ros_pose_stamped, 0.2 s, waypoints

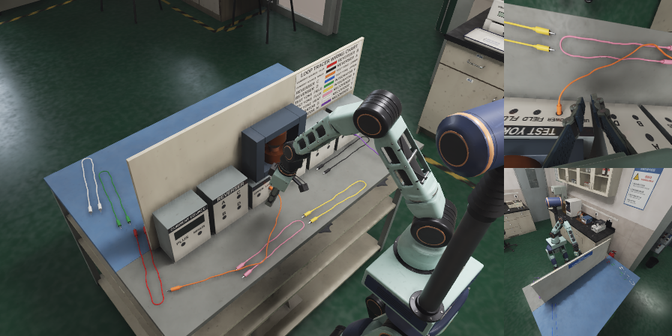R 533 122 928, 26 10 -96, -38 92 0, 17. Base. Camera -190 854 2096, 53 -47 -70, -66 -75 0
pose: {position: {x: 0.5332, y: 0.1222, z: 0.9282}, orientation: {x: -0.194, y: 0.971, z: 0.026, w: 0.137}}
gripper: {position: 0.0171}
base: {forward: 0.0000, left: 0.0000, turn_left: 0.000}

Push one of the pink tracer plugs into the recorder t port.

pose: {position: {x: 0.5119, y: 0.1586, z: 0.9264}, orientation: {x: -0.295, y: 0.945, z: 0.041, w: 0.132}}
base: {forward: -0.0001, left: -0.0006, turn_left: 0.000}
